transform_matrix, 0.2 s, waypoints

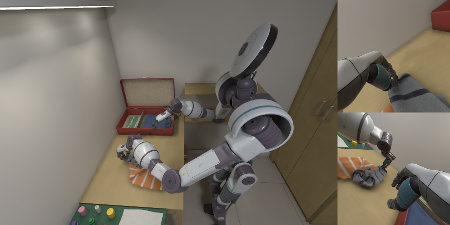R 522 -275 199, 17 5 -98, 93 33 18, 44, tips 21 25 153, 30 90 154, 6 90 154. L 802 -83 54, 4 0 -100, -100 5 -4, 0, tips 22 -48 154, 30 -67 155, 5 -62 155. Base. Camera 326 744 1056, 9 -82 -56, -100 -8 -6
right matrix: -0.329 0.929 0.170 0.522 0.944 0.326 0.050 -0.275 -0.009 0.177 -0.984 0.199; gripper: 0.044; thumb: 0.021 0.025 0.153; index: 0.030 0.090 0.154; middle: 0.006 0.090 0.154
left matrix: -0.049 -0.998 0.045 0.802 -0.999 0.049 -0.002 -0.083 0.000 -0.045 -0.999 0.054; gripper: 0.000; thumb: 0.022 -0.048 0.154; index: 0.030 -0.067 0.155; middle: 0.005 -0.062 0.155
base: 0.000 0.000 0.000

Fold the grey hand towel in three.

right matrix: -0.329 0.929 0.169 0.522 0.944 0.326 0.050 -0.275 -0.009 0.176 -0.984 0.198; index: 0.030 0.091 0.154; middle: 0.006 0.090 0.155
left matrix: -0.093 -0.992 0.083 0.804 -0.996 0.092 -0.011 -0.086 0.003 -0.083 -0.997 0.085; thumb: 0.025 -0.077 0.142; index: 0.029 -0.047 0.146; middle: 0.006 -0.053 0.150
